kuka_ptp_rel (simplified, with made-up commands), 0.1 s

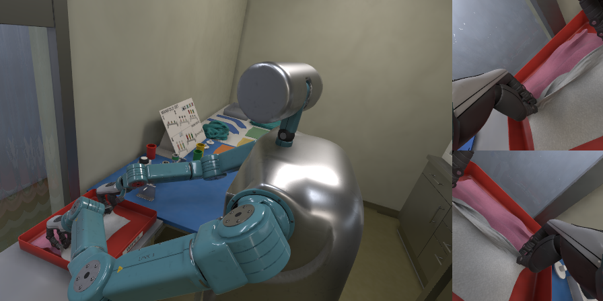R joints 51 14 -58 68 13 -59 52, 616 -104 29, 9 0 -100, 100 -1 9, 0, tips 16 30 124, 21 45 124, 3 44 124. L joints 55 14 -66 67 17 -58 57, 615 92 29, 9 0 -100, -100 0 -9, 0, tips 15 -32 124, 21 -46 124, 3 -45 124. Torso joints 383. Base. Camera 40 570 724, 20 -89 -41, -94 -30 17

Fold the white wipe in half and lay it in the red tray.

R: PTP_REL {A1 0.17, A2 -0.19, A3 0.02, A4 -0.49, A5 0.08, A6 0.21, A7 -0.14}
R: SET_thumb({thumb_x -2.0, thumb_y -13.0, thumb_z 6.0})
R: SET_index({index_x 2.0, index_y 17.0, index_z 7.0})
R: SET_middle({middle_x -1.0, middle_y 11.0, middle_z 3.0})
L: PTP_REL {A1 0.04, A2 0.08, A3 0.05, A4 0.23, A5 0.05, A6 -0.18, A7 -0.02}
L: SET_thumb({thumb_x -2.0, thumb_y 15.0, thumb_z 8.0})
L: SET_index({index_x 2.0, index_y -17.0, index_z 8.0})
L: SET_middle({middle_x -1.0, middle_y -12.0, middle_z 4.0})
